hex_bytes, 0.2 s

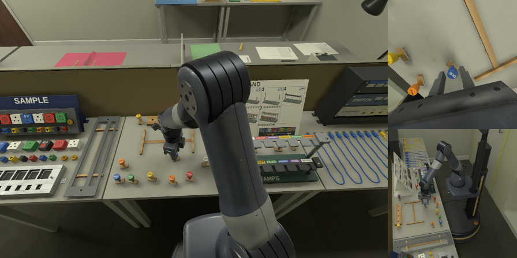R -80 660 410, 1 100 0, 22 0 97, 36. Head -3 50. Camera 717, 0 77 64, 100 0 0

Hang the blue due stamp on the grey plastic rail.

7FE8058008027FD7F1FB6800800
